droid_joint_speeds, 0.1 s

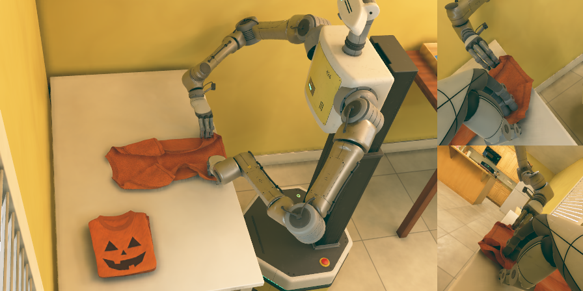R joints 22 55 -41 108 113 -54 -73, 465 -167 804, -4 42 -91, -8 90 42, 23, tips 15 31 134, 25 71 135, 7 71 135, -11 71 131. L joints 42 50 -70 119 72 -43 -25, 469 64 798, 0 -11 -99, 3 99 -11, 22, tips 15 -31 134, 25 -69 136, 6 -69 136, -11 -70 131. Torso joints 754. Base. Camera 932 1303 2365, -23 -65 -72, -97 21 12

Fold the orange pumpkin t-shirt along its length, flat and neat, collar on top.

[0.00, 0.00, 0.00, 0.00, 0.00, 0.00, 0.00, 0.85, 0.002, 0.011, 0.000, 0.000, -0.025, 0.001, 0.000, -0.025, 0.000, 0.000, -0.026, 0.000, 0.00, 0.00, 0.00, 0.00, 0.00, 0.00, 0.00, 0.87, 0.004, -0.012, 0.000, 0.000, 0.032, 0.001, 0.000, 0.040, 0.001, 0.000, 0.024, 0.000, 0.000, 0.000, 0.000, 0.00]
